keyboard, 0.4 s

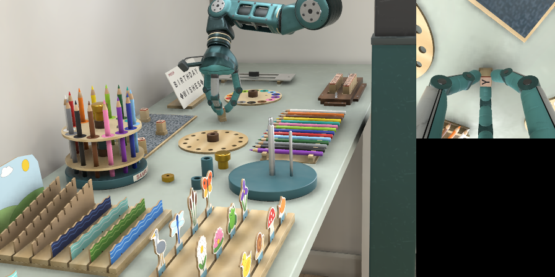R 5 479 1713, 1 100 0, 29 0 96, 15, tips 0 -17 153, 15 9 153, -12 7 152. Base. Camera 515, -2 31 95, 100 6 0

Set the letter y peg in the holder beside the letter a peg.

> r33 x15
